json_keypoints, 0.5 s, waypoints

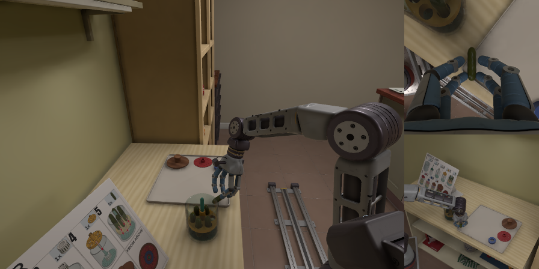R 749 16 59, 7 32 -95, 99 -16 1, 23, tips 18 -20 147, 18 19 147, -18 15 148, -18 -15 148. Base. Camera 271 539 626, 68 -60 -42, -67 -74 -3
{"arm": {"points": [741.6, -22.4, 172.5, 728.1, 19.4, 58.8, 770.6, 12.4, 59.4], "thumb": [18.4, -19.6, 146.6], "index": [18.4, 19.5, 146.6], "middle": [-18.4, 15.4, 148.4], "ring": [-18.4, -15.2, 148.5]}, "base": [0.0, 0.0, 0.000]}

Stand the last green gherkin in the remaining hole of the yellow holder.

{"arm": {"points": [679.9, 48.2, 203.5, 662.3, 58.7, 83.3, 702.8, 43.8, 83.8], "thumb": [18.4, -19.1, 146.6], "index": [18.4, 19.1, 146.5], "middle": [-18.4, 8.9, 146.4], "ring": [-18.4, -8.7, 146.4]}}
